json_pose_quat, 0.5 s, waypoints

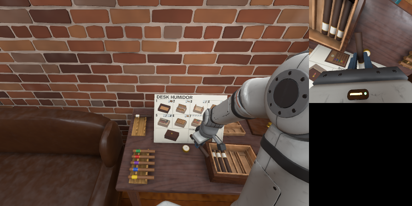R 439 66 115, 12 5 -99, -70 72 -5, 19. Base. Camera 5 175 707, 74 22 -64, 29 -96 0
{"arm": {"position": [0.439, 0.066, 0.115], "rotation": [0.063, -0.377, 0.924, 0.000], "gripper": 0.019}, "base": [0.000, 0.000, 0.000]}

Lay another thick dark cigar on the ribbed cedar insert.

{"arm": {"position": [0.436, -0.121, 0.111], "rotation": [-0.009, -0.112, 0.991, 0.069], "gripper": 0.013}}
